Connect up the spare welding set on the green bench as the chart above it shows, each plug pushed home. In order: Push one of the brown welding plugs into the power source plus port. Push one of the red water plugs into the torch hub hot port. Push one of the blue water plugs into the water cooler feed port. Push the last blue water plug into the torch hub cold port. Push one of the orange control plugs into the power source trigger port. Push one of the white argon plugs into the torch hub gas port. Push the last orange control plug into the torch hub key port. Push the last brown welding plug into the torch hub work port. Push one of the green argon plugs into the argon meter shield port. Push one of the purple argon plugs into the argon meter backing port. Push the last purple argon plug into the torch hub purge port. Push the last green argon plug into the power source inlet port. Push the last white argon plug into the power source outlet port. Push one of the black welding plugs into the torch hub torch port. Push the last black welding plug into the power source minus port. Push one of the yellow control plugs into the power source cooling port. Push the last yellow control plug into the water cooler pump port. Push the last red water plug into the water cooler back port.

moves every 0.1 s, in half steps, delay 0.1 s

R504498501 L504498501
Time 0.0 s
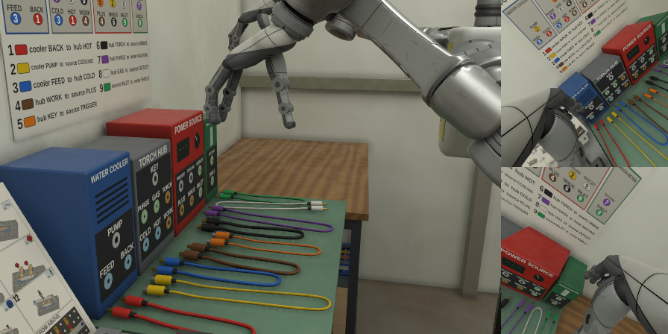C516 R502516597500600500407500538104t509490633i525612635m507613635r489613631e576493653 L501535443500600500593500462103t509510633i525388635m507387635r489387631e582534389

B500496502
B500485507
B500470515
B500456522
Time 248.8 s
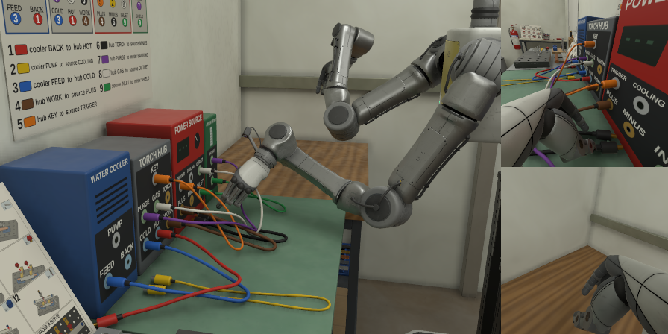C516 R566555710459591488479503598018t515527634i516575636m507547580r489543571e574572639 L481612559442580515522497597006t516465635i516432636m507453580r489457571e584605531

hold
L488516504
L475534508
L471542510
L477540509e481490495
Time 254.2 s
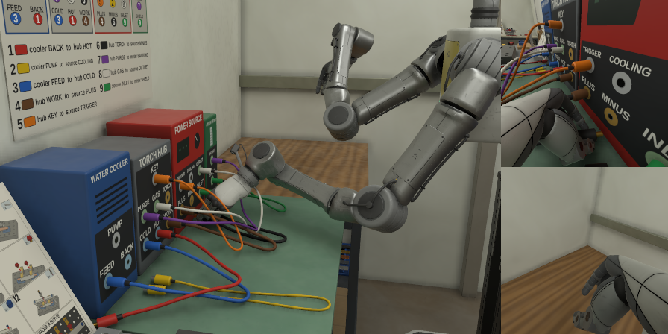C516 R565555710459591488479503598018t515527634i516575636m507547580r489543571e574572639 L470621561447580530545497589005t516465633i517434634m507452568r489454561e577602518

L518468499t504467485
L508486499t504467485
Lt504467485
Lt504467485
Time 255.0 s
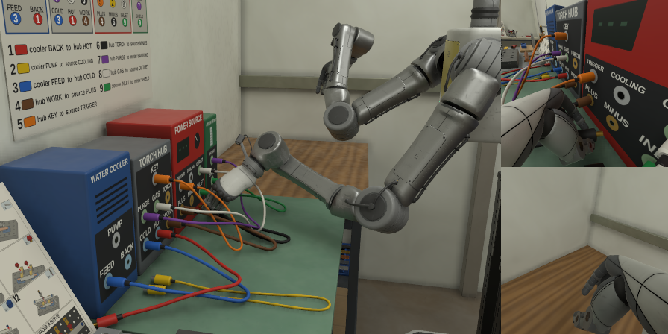C516 R566555710459591488479503598018t515527634i516575636m507547580r489543571e574572639 L472617561447580529545497589005t516464633i517433634m507452568r489454561e577602518

L515436490500486500500t504467485e481488511
L518414485498482500500t504467485e474484518
L515410480498480500500t504467485e471480520
L508406471500478500500t503467485e464474519
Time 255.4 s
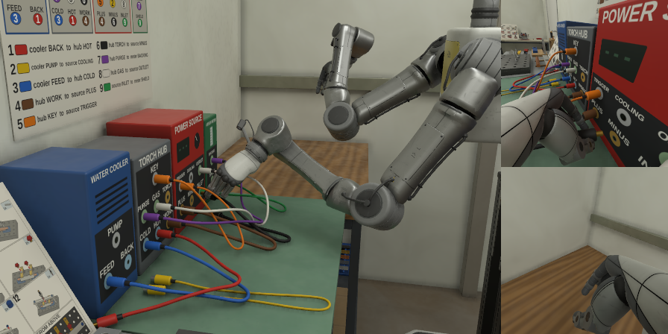C516 R566555710459591488479503598018t515527634i516575636m507547580r489543571e574572639 L475602557444580523535498594005t516464633i517433634m507452568r489454561e573599520

L500410460500478500500t503467485
L491426441500480498500t503467485
L485446421500484498500t503467485
L479468408500486500500t503467485e480482460
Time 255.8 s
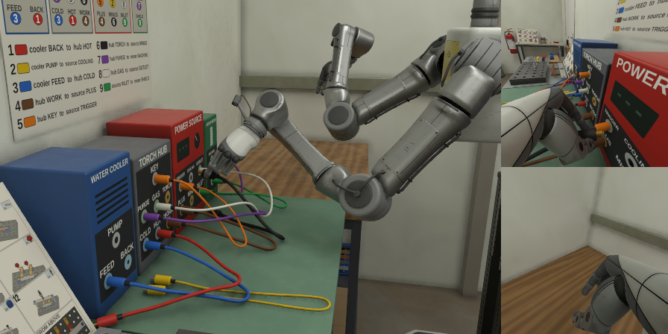C516 R565555710459591488479503598018t515527634i516575636m507547580r489543571e574572639 L473587545442580516522497597005t516464633i517433634m507452568r489454561e567595520

L476488402498490500500t503467485e489488449
L475516409498492500500t503467485e503498449
L476540421t503467485e512506456
L470550446500496500500t503467485e508504473
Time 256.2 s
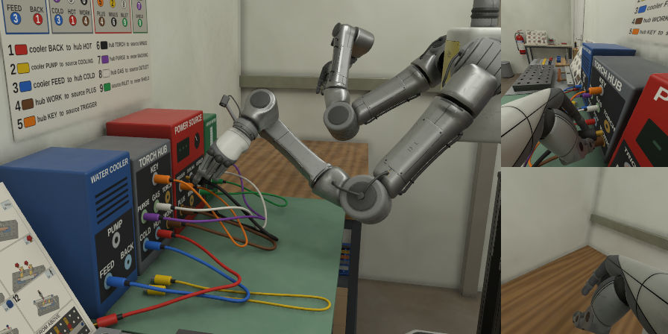C516 R566555710459591488479503598018t515527634i516575636m507547580r489543571e574572639 L468590527441580512517497599005t516464633i517433634m507452568r489454561e567594509

L464544473t503467485e497496492
L473528492t503467485e492492503
Lt503467485
Lt503467485
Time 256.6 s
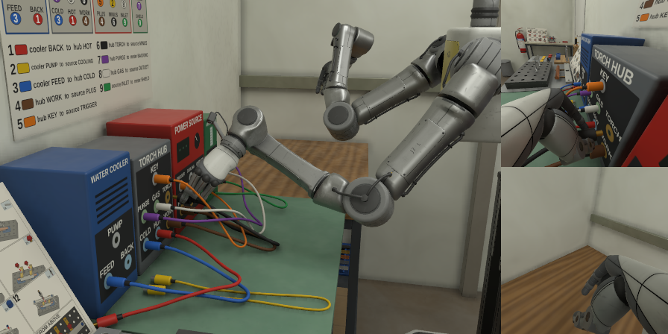C516 R565555710459591488479503598018t515527634i516575636m507547580r489543571e574571639 L462597523441580512515497599005t516464633i517433634m507452568r489454561e567594508

Lt503467485
Lt503467485
Lt503467485
L500498502t503467485
L503498504t503467485
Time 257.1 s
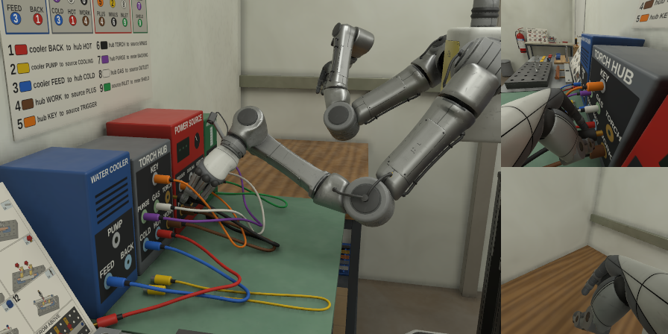C516 R565555710459591488479503598018t515527634i516575636m507547580r489543571e574571639 L462597523441580512515497599005t516464633i517433634m507452568r489454561e567594508

Lt503467485
Lt503467485
Lt503467485
Lt503467485
Lt503467485
L498498500t502467485
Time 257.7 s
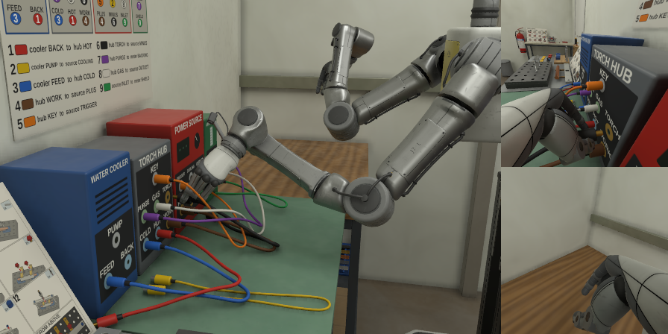C516 R565555710459591488479503598018t515527634i516575636m507547580r489543571e574571639 L462597523441580512515497599005t516464633i517433634m507452568r489454561e567594508

L488498502t502467485
L484498504t502467485
L486498504t502467485
L490498503t502467485
